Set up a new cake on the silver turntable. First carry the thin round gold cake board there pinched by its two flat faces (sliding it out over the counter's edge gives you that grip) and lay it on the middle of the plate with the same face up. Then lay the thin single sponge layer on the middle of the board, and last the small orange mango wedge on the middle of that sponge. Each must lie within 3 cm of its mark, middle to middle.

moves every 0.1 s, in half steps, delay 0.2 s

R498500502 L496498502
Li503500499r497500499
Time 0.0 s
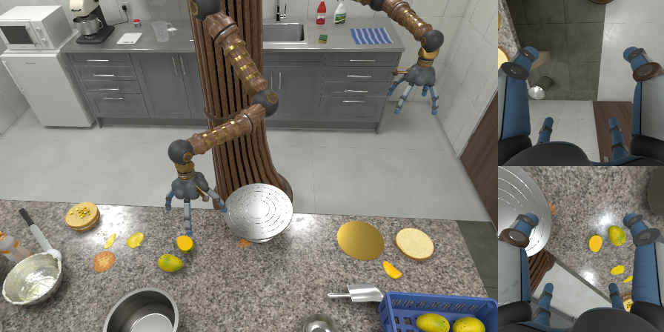C545 R439749447502600496401502510195t500390679i609500679m500609679r391500679e509685525 L679723570499600496438503578195t500610679i610500679m500390679r390500679e654644674

Li513500495r487500495
L498498500i523500489r477500489
Li529500483r471500483
Li523500484r477500484
Li513500490r487500490
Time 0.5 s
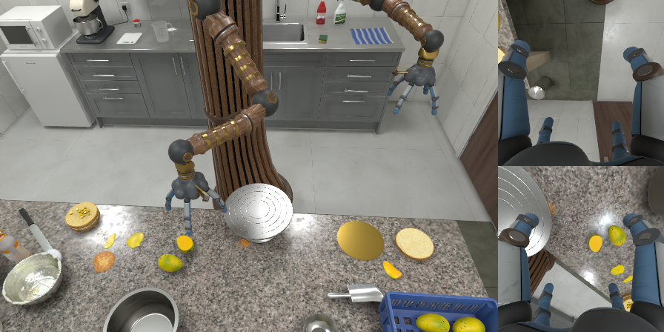C545 R439749447502600496401502510195t500390679i609500679m500609679r391500679e509685525 L679723570499600496438502578195t500610679i627500672m500390679r373500672e654644674

R496498500 Li506500495r494500495
hold
hold
R490494499 L494496498498496498500
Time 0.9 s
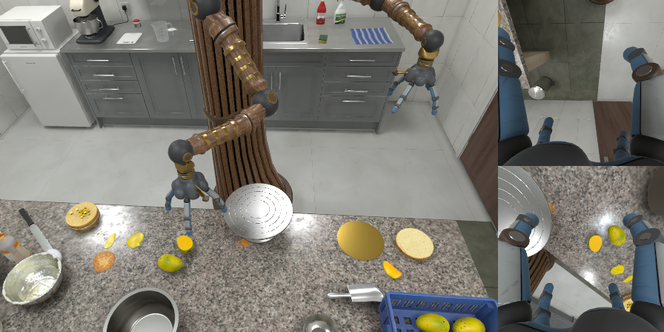C545 R439749447502600496401502510195t500390679i609500679m500609679r391500679e509685525 L679723570499600496438502578195t500610679i644500660m500390679r356500660e654644674

R476486497498502500500 L489496491496492498500
R455474493496506502500 L481498481492484496500
R435460486494508502500 L472498474490476493500
R423452483494508502500 L466498468487472491500
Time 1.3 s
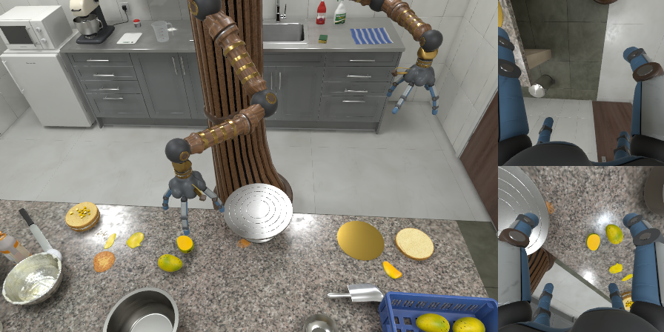C545 R436746446501600495401502511195t500390679i609500679m500609679r391500679e508684524 L678722568501600494434505575195t500610679i644500659m500390679r356500659e654644674

R417448483494508502500 L464498462485470491500
R415448483492510504500 L464498460484468493500e489534489
R415446483492510504500 L464500460484468493500e487538485
R417444483492510504500 L464500462486468493500e489532477
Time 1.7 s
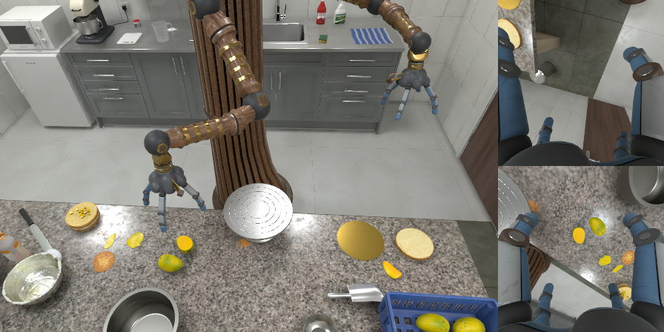C545 R419735442499600491402500517195t500390679i609500679m500609679r391500679e500681515 L672722560509598485419516557195t500610679i644500659m500390679r356500659e652648675

R415444483492510504500 L464500462488468497500e488530473
R415444483492510504500 L464500460488468499500
R415446483492510504500 L463500458488468501500
R415444483492510504500 L466498460488466503500
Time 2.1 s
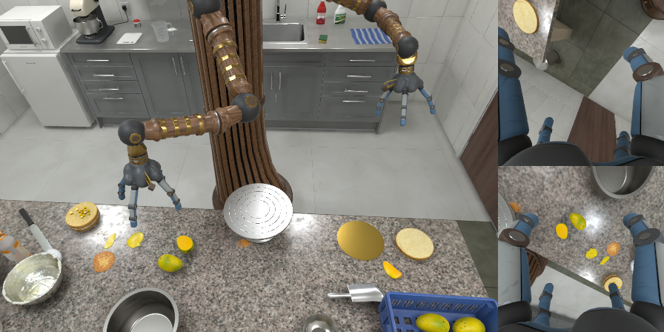C545 R400723438495599486403499525195t500390679i609500679m500609679r391500679e490675505 L664723550517596478408524532195t500610679i644500659m500390679r356500659e650656671

R415444483492510504500e452462461 L464498460488466505500
R415444485492510504500e452460463 L466498460488468507500
R417442485492510506500e450462467 L465500458490468507500
R417442485492510506500 L465500458491468509500
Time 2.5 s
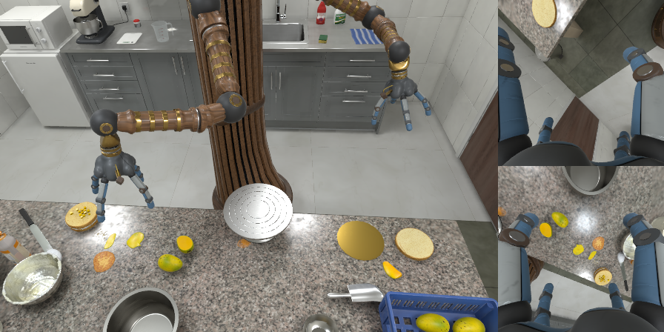C545 R381711433491598481405498533195t500390679i609500679m500609679r391500679e478667495 L656722540521595475403523505195t500610679i644500659m500390679r356500659e647662664

R417442483490510505500 L463500458489468511500
R417444485490510505500 L465498458489466513500e475528451
R417442485492508504500 L466500460491466513500e475528449
R417444487492508504500 L466500460491468511500e477524451
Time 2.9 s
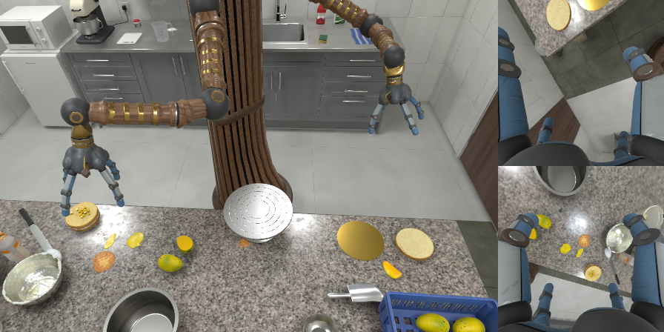C545 R362699429486596477408497540195t500390679i609500679m500609679r391500679e464658488 L649723530520594473403514478195t500610679i644500659m500390679r356500659e643668654

R419444487492510506500 L465498458489468511500
R423444487492510506500 L465498458489468511500
R427448488492508504500 L466500460491468513500
R439456490492508502500 L468500460491468513500
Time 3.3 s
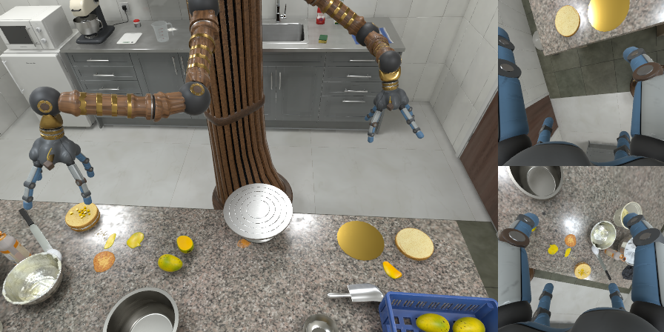C545 R343687425481595473412496547195t500390679i609500679m500609679r391500679e450648484 L641723520518594472412503453195t500610679i644500659m500390679r356500659e638674644

R458468495494506502500 L466500460491468513500
R478480499 L466500460491468515500
R492490502 L470500460493468514500
R500496504498500502500 L468500460493470516500e469510452
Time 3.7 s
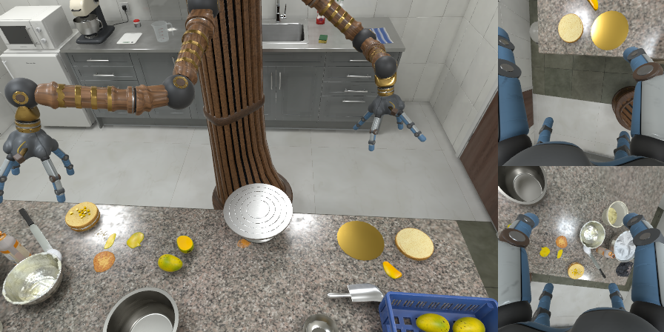C545 R331679422479593471414496551195t500390679i609500679m500609679r391500679e439641482 L633723510516594470427491432195t500610679i644500659m500390679r356500659e632677635

L468500462493470516500e467510454
L468500462493470516500
L466498462493470518500
L466498462495470520500
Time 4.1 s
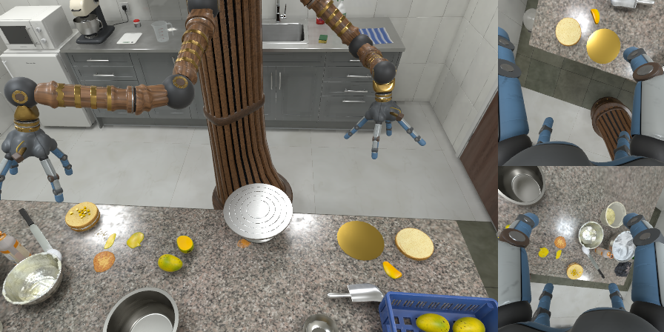C545 R330678422478593470414496551195t500390679i609500679m500609679r391500679e438640482 L626723501511595470445480419195t500610679i644500659m500390679r356500659e626679625

L466498460495472520500
L468496460495474520500
L470496460495474520500
R500496504 L474496468497478516500
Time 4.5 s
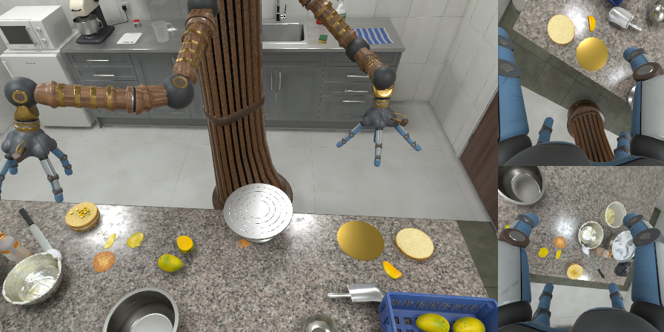C545 R330678422478593470414496551195t500390679i609500679m500609679r391500679e438640482 L617723490503595468473470409195t500610679i644500659m500390679r356500659e621680616

L481496479497486510500
L489496491496492506500
hold
hold
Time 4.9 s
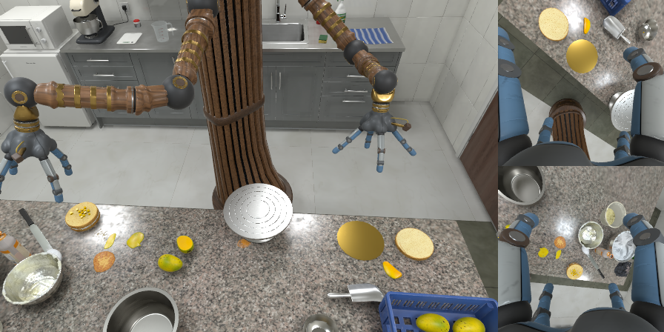C545 R330678422478593470414496551195t500390679i609500679m500609679r391500679e438640482 L612723483497594467490467406195t500610679i644500659m500390679r356500659e617679610

hold
hold
L500498502
hold
R500496506
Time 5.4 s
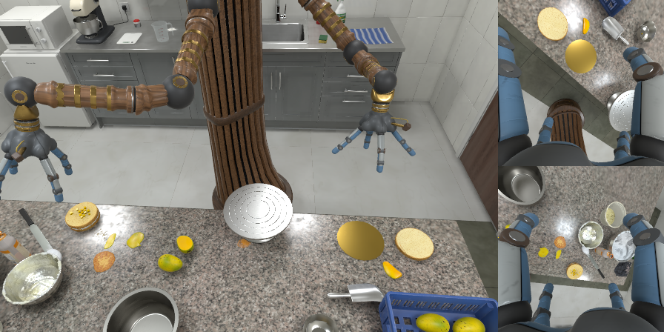C545 R330678422478593470414496551195t500390679i609500679m500609679r391500679e438640482 L612723483497594466491466406195t500610679i644500659m500390679r356500659e616679610

hold
hold
R500496506
R500498506 L500500504
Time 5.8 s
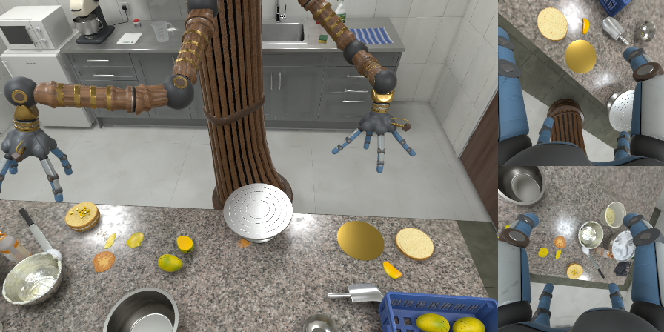C545 R330678422478593470414496551195t500390679i609500679m500609679r391500679e438640482 L612723483497594466491466406195t500610679i644500659m500390679r356500659e616679610

R500504504e502504498 L500506504e495506488
R500514504e502512498 L500514504e495514488
R502520504e500522500 L500520504e497518490
R502524504e500528500 L500526504500500500500e499522490
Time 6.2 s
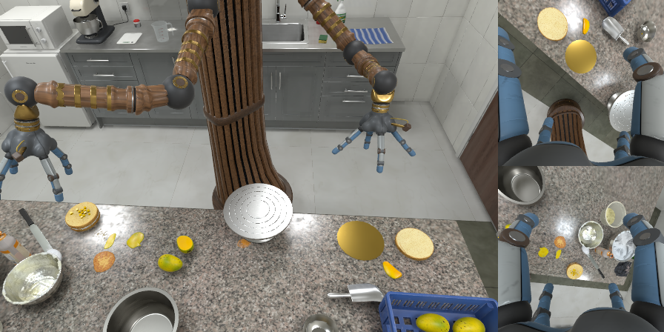C545 R330679422478593470414496551195t500390679i609500679m500609679r391500679e438641482 L612724483497594466491466406195t500610679i644500659m500390679r356500659e616680610

R500532504e500536500 L500534504e499530490
R500538504e500542500 L500540504e498536492
R500544504e500544502 L500544504e496538492
R500546504e500544502 L500546504e496538492
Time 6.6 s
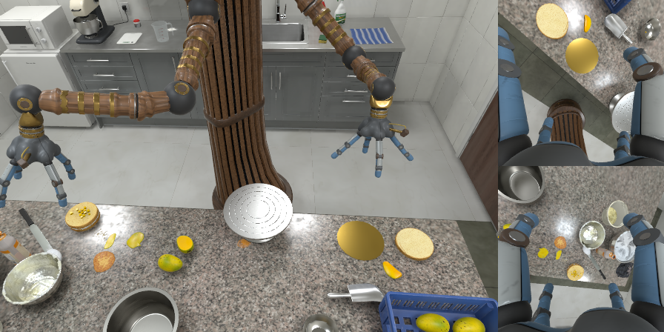C545 R330685422478593470414496551195t500390679i609500679m500609679r391500679e439647482 L612730483497594466491466406195t500610679i644500659m500390679r356500659e616686610

R500542504e500542500 L500542504e498536492
R500536504e500540500 L500538504e500536492
R500538504e500542500 L500538504e498536492
R500536506e500540500 L500536504e498534492
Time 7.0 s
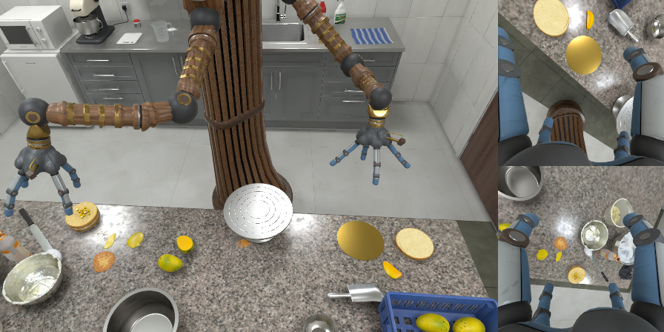C545 R330696422478593470414496551195t500390679i609500679m500609679r391500679e439657482 L612741483497594466491466406195t500610679i644500659m500390679r356500659e616696610

R500536506e500540500 L500538504e498534492
R502534504e500538500 L500536504e500534492
R502538504e500540500 L500538504e500536492
R500540504e498542500 L500540504e498536492
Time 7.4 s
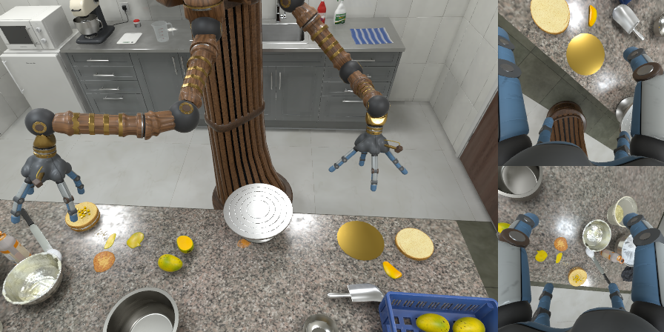C545 R330705422478593470414496551195t500390679i609500679m500609679r391500679e439666482 L612750483497594466491466406195t500610679i644500659m500390679r356500659e616705610

R500538504e498542500 L500538504e498536492
R500534504e498540500 L500536504e500534492
R500538504e500540500 L500538504e498536492
R500538504e500540500 L500538504e498536492
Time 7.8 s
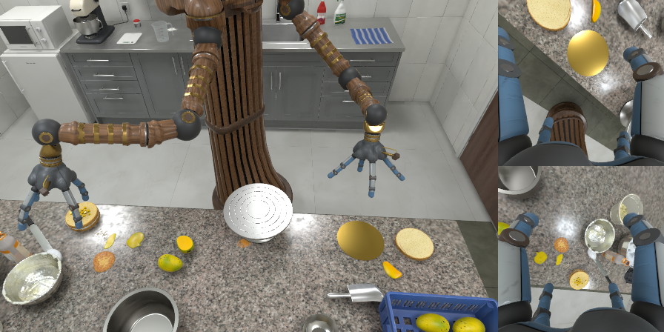C545 R330714422478593470414496551195t500390679i609500679m500609679r391500679e439675482 L612759483497594466491466406195t500610679i644500659m500390679r356500659e616714610

R500536504e500540500 L500538502e500534492
R500534504e498540500 L500536502e500534492
R500536504e498540500 L500538504e498536492
R500538504e500540500 L500538504e498536492
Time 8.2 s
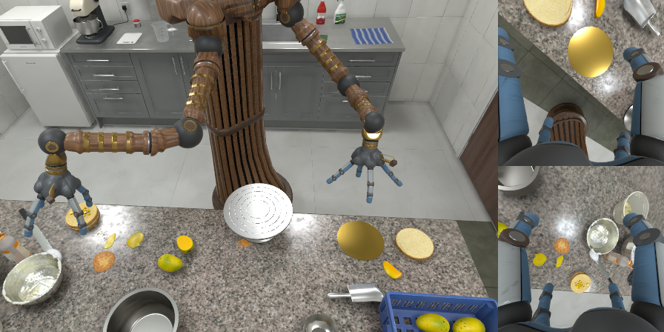C545 R330723422478593470414496551195t500390679i609500679m500609679r391500679e439684482 L612768483497594466491466406195t500610679i644500659m500390679r356500659e616722610

R500536504e500540500 L500536504e498536492
R500536504e500540500 L500538504e498536492
R500534504e500540500 L500536504e500534492
R500536504e500540500 L500538504e500536492
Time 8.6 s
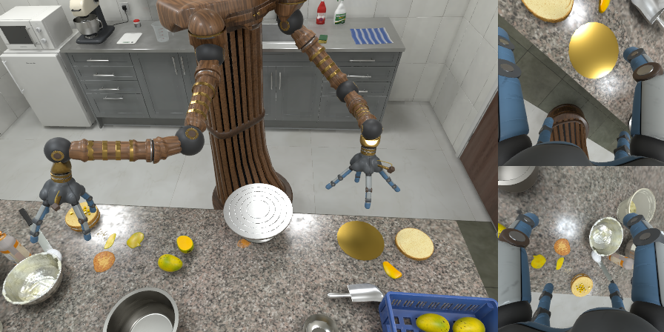C545 R330732422478593470414496551195t500390679i609500679m500609679r391500679e439693482 L612776483497594466491466406195t500610679i644500659m500390679r356500659e616731610

R500540504e500542500 L500540502e498538492
R500540502e500544500 L500540502e498538492
R500540502e500544500 L500540504e498538494
R500536504e500540500 L500538504e500536494
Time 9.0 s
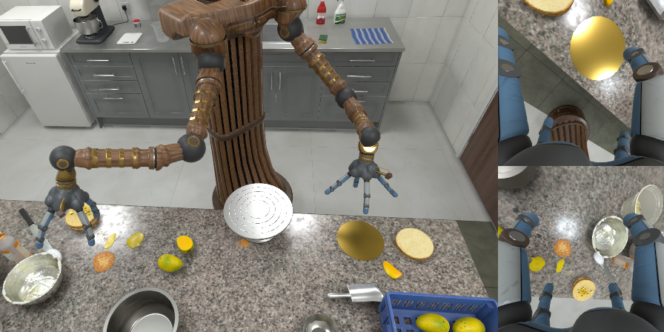C545 R330741422478593470414496551195t500390679i609500679m500609679r391500679e439702482 L612786483497594466491466406195t500610679i644500659m500390679r356500659e616741610

R500538504e500542500 L500538504e498536494
R502536504e500540500 L500538504e498536492
R500536504e500540500 L500538502e498536492
R500536504e500540500 L500538502e500536492
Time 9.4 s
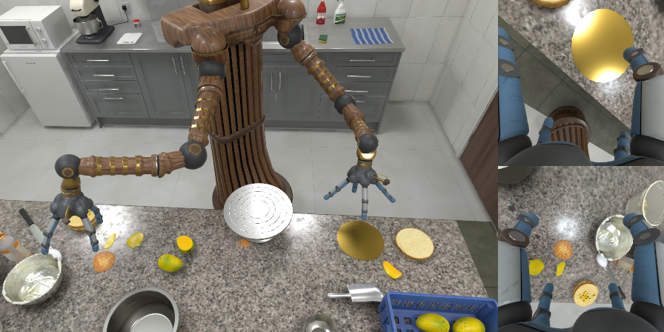C545 R330750422478593470414496551195t500390679i609500679m500609679r391500679e439711482 L612795483497594466491466406195t500610679i644500659m500390679r356500659e616750610

R500536504e498540500 L500536502e500536492
R500530502e498538500 L500530504e500534492
R500522502e498532498 L500522504e500530492
R500516504e500522500 L500516504e500520492
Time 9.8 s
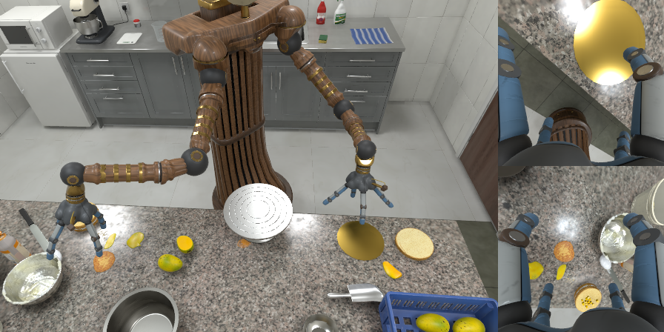C545 R330758422478593470414496551195t500390679i609500679m500609679r391500679e439720482 L612803483497594466491466406195t500610679i644500659m500390679r356500659e616759609

R500508504e500512500 L500510502e500508492
hold
hold
L498502504
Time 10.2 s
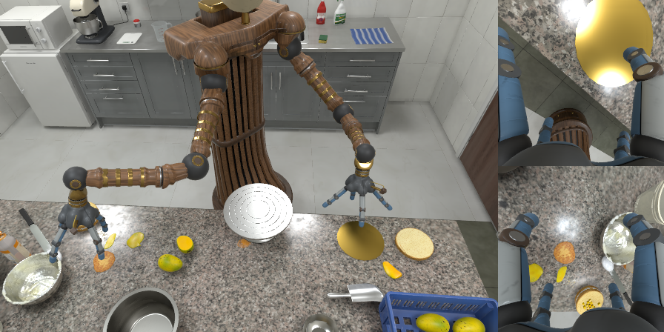C545 R330763422478593470414496551195t500390679i609500679m500609679r391500679e439725482 L612808483497594466491466406195t500610679i644500659m500390679r356500659e616764609

L498512504
L500524504
L502542504
L502556506
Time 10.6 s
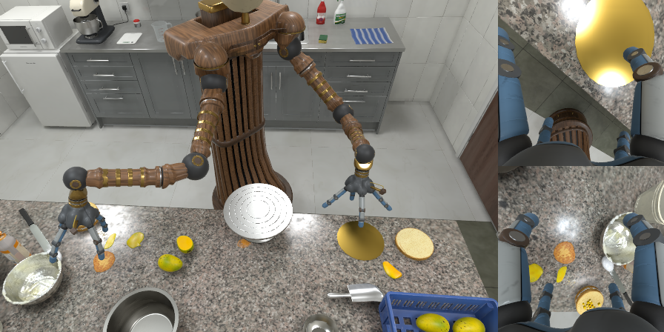C545 R330763422478593470414496551195t500390679i609500679m500609679r391500679e439725482 L612808483497594466490466406195t500610679i644500659m500390679r356500659e616765609

L500552508498500500500
L501538514
L501526522
L502522532
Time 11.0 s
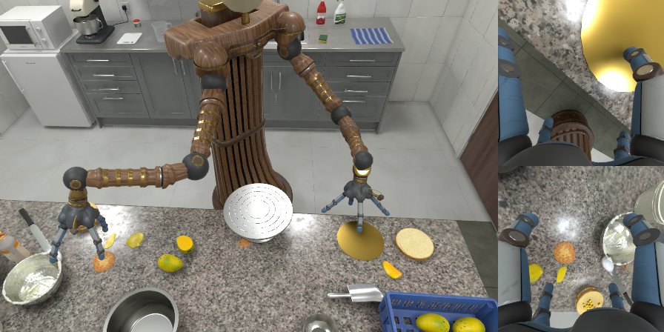C545 R330763422478593470414496551195t500390679i609500679m500609679r391500679e439725482 L612820484497594466490466406195t500610679i644500659m500390679r356500659e614768611

L503516542t500494502
L503512552t500490504
L503508554t500487505
L505508552t500485506
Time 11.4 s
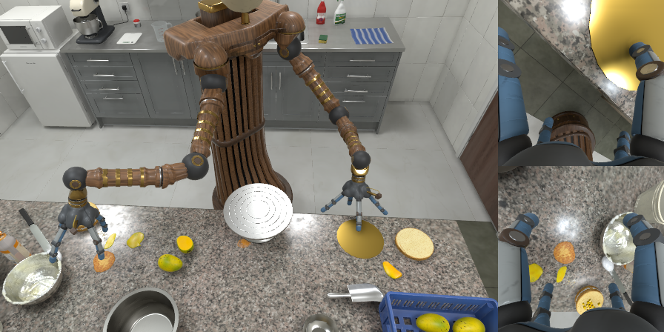C545 R330763422478593470414496551195t500390679i609500679m500609679r391500679e439725482 L612823489497593464491464407195t500619675i644500659m500390679r356500659e613773618

L505508542t500484506
L502508528t500482506
L499508516t500481507
Lt500480507
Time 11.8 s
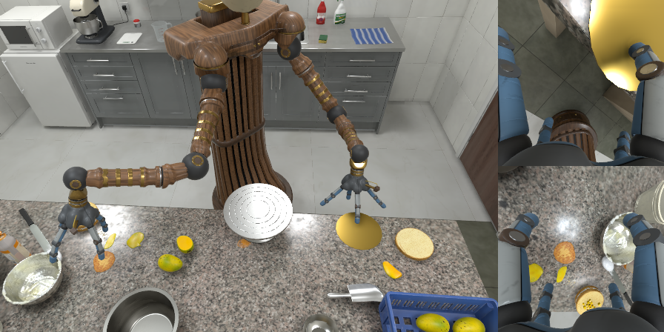C545 R330763422478593470414496551195t500390679i609500679m500609679r391500679e439725482 L613824498497593463491463408195t500618675i644500659m500390679r356500659e613779628

Lt500480507
Lt500479507
L500508508t500478507
L500502508t500478507
L500496506506500502500t500484504m500503500
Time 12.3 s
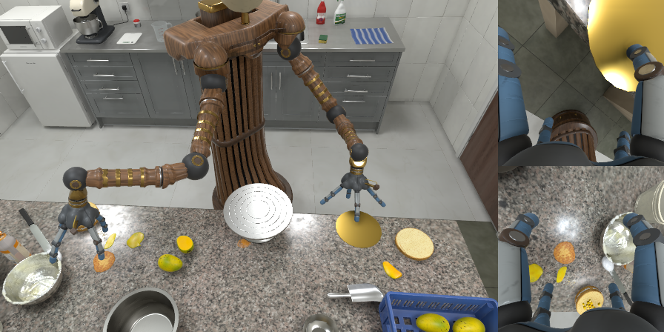C545 R330763422478593470414496551195t500390679i609500679m500609679r391500679e439725482 L613823500497592462491462408195t500615677i644500659m500390679r356500659e613779629

L498490504500500502500t500493502i501500499m500506502r499500499
L498484502494500500500t500488503i498500502m500519505r502500502e492506500
L498490496488500501500t500479504i495500504m500536506r505500504
L498498492480500501500t500476503i491500507m500541504r509500507
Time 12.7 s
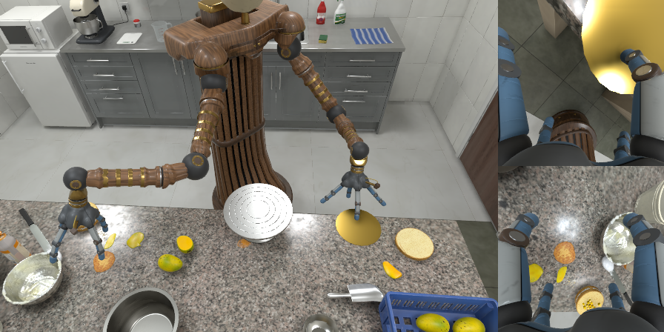C545 R330763422478593470414496551195t500390679i609500679m500609679r391500679e439725482 L613821500496592460491460409191t500604681i644500659m500393679r356500659e613780630

L499506490476500501500t500474500i491500507m500542498r509500507
L499506490474500504500t500517495i509500492m500476494r491500492
L499506490474500504500m500469494
L499504490474500502500t500510497i510500492m500491495r490500492
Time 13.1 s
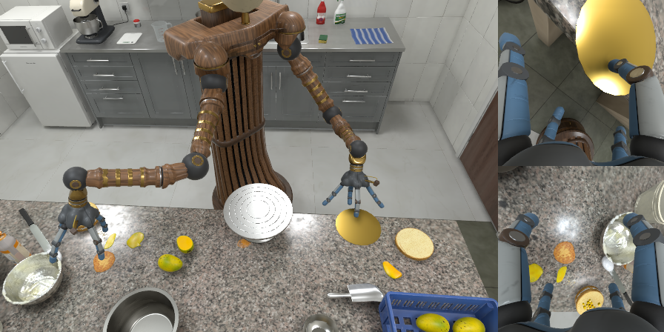C545 R330763422478593470414496551195t500390679i609500679m500609679r391500679e439725482 L613821497495585448491448415122t500578684i633500669m500437685r367500669e608785636

L500502492474500502500t500480498m500510497
R500498504 L498500492472500504500t500490499i505500495m500495499r495500495
L500498492472500504500t500493498m500492499
L500498492474498502500t500495499i504500496m500499499r496500496
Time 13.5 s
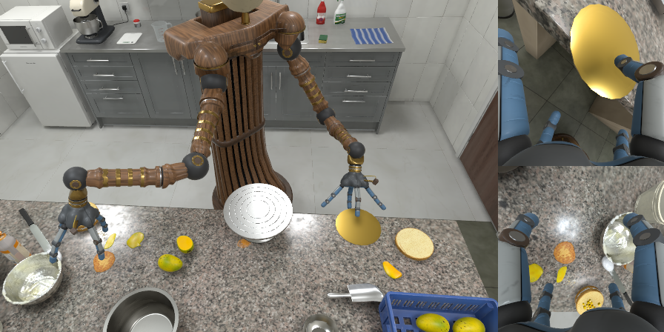C545 R330763422478593470414496551195t500390679i609500679m500609679r391500679e439725482 L613821494493574433492432427146t500588680i641500662m500422679r359500662e601792642

L500498492474498502500m500511500
L500498494474500502500t500491500m500512500
L500496496476500501500t500492500m500512500
L500496496476500503500t500495500m500512500
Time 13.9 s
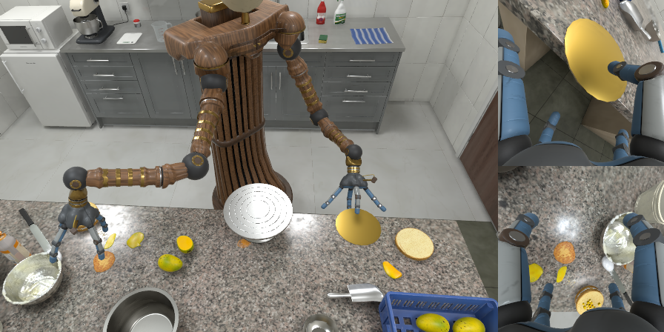C545 R330763422478593470414496551195t500390679i609500679m500609679r391500679e439725482 L613821491492559419494419442138t500578679i641500662m500419679r359500662e592797648

L500496496476500503500t500496500m500512500
L500496498478500501500t500492500m500512500
L500494500478500501500t500489500m500512500
L500492502476500503500t500488500m500512500
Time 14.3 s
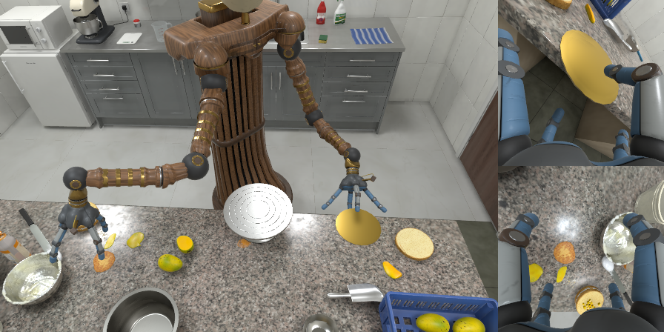C545 R330763422478593470414496551195t500390679i609500679m500609679r391500679e439725482 L612820489491543410496410457116t500570679i641500662m500434679r359500662e586800651

L500492502476500503500t500488500m500512500
L500492502478500501500t500488500m500512500
L500492504478500501500t500488500m500512500
L500492504480500503500t500488500m500512500
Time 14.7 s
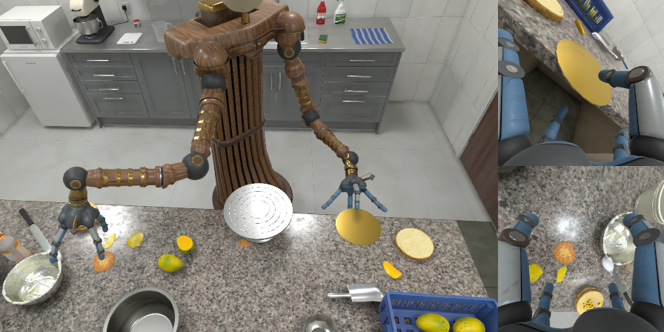C545 R330763422478593470414496551195t500390679i609500679m500609679r391500679e439725482 L612818489490527404497404473088t500556679i641500662m500448679r359500662e582802654

L500494504484500503500t500488500m500512500
L500494504488500501500t500488500m500513500
L500496504t500488500m500513500
Lt500488500m500513500
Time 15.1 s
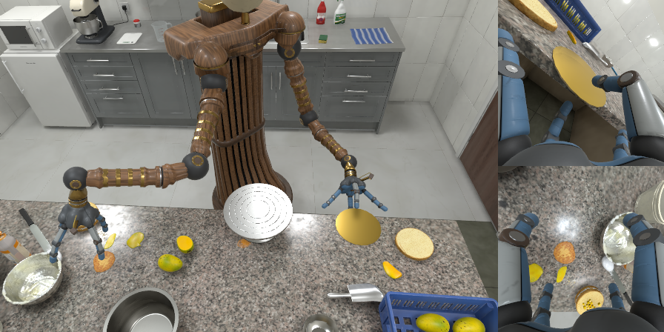C545 R330763422478593470414496551195t500390679i609500679m500609679r391500679e439725482 L612816489490513401499401487058t500540679i641500662m500463679r359500662e579803655

Lt500488500m500513499
Lt500488500m500507499
Lt500495500m500505500
Lt500499499m500502499
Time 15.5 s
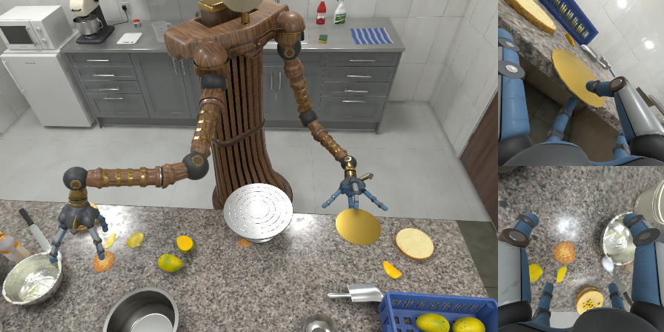C545 R330763422478593470414496551195t500390679i609500679m500609679r391500679e439725482 L613815489490510401499401490028t500525679i641500662m500478680r359500662e579803655

L498498504t500496497i503500497m500509496r497500497
L498496506t500498500i505500496m500501500r495500496
Lt500496499i504500496m500505498r496500496
Lt500492496i501500499m500511494r499500499
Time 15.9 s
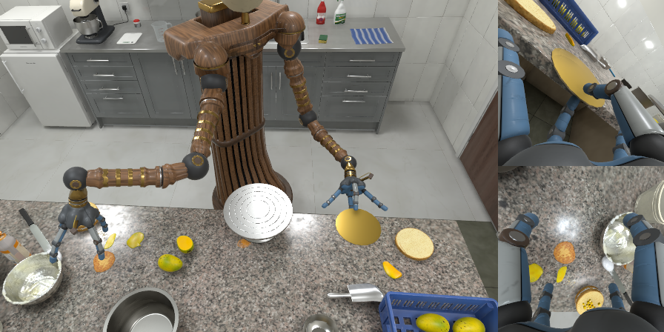C545 R330763422478593470414496551195t500390679i609500679m500609679r391500679e439725482 L612815489490510401499401490015t500519678i641500662m500484678r359500662e578803655

Lt500501501i505500496m500497501r495500496
Li503500497r497500497
Li505500496r495500496
Li505500496r495500496
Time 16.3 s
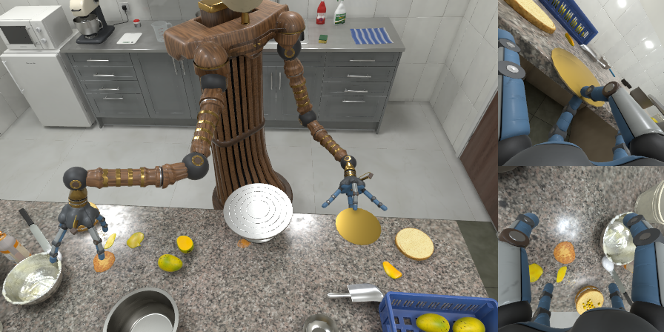C545 R330763422478593470414496551195t500390679i609500679m500609679r391500679e439725482 L612815489490510401499401490002t500513676i640500663m500491675r360500663e578803655

L500498500t500505500i505500496m500494501r495500496
L500500498
L500500494
L499500490t500501500i501500499r499500499
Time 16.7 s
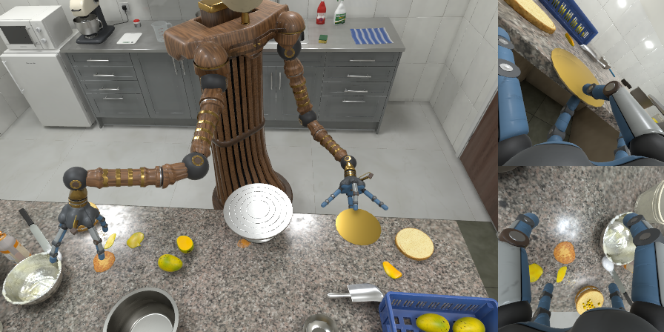C545 R330763422478593470414496551195t500390679i609500679m500609679r391500679e439725482 L612815489490510401499401490017t500518679i645500659m500482679r355500659e578803655

L500498492
hold
Lr498500498
L500498504i502500498
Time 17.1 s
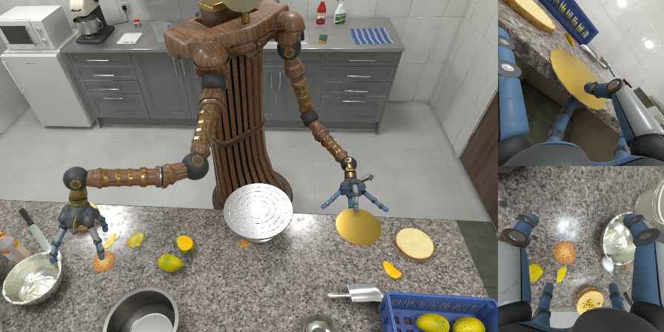C545 R330763422478593470414496551195t500390679i609500679m500609679r391500679e439725482 L612815487490510401499401490024t500522679i644500659m500478679r356500659e581802653

hold
Lt500495500m500506500r498500498
Li502500498
Lt500495500m500506500
Lt500495500m500506499
Lt500495500m500506499
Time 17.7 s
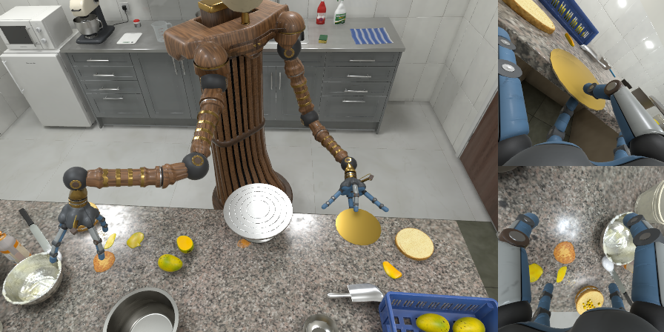C545 R330763422478593470414496551195t500390679i609500679m500609679r391500679e439725482 L612815487490510401499401490017t500518679i644500660m500481679r356500660e581802653

Lt500495500m500506500
Lt500495500m500505500
Lt500495500m500505500
Lt500495500m500505500
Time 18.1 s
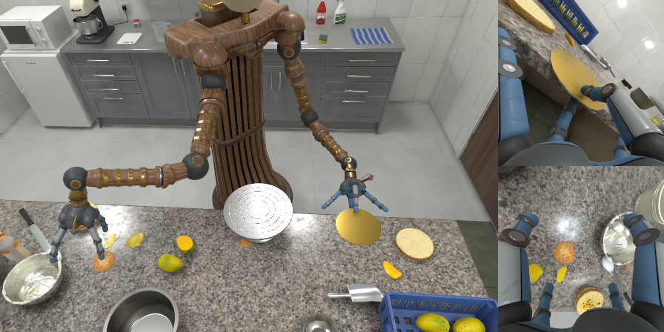C545 R330763422478593470414496551195t500390679i609500679m500609679r391500679e439725482 L612815487490510401499401490005t500513679i643500660m500488679r357500660e581802653

Lt500489493i501500499m500518489r499500499
Lt500478483i497500502m500534473r503500502
Lt500470474i494500505m500544458r506500505
Lt500470476i492500506m500542461r508500506e516494501
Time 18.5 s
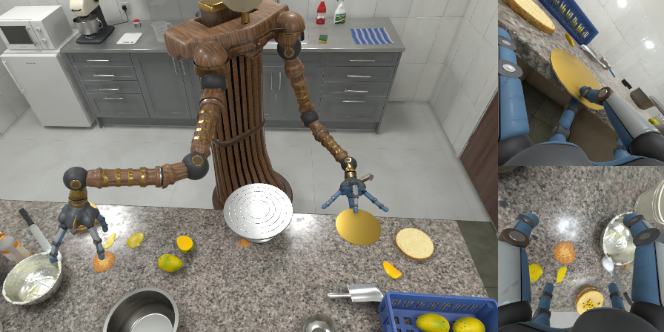C545 R330763422478593470414496551195t500390679i609500679m500609679r391500679e439725482 L612815487490510401499401490000t500509680i643500660m500491680r357500660e581802653

Lt500470477i494500504m500542462r506500504e530490506
Li496500503r504500503e541488510
Li499500500r501500500e545484509
Le549482509
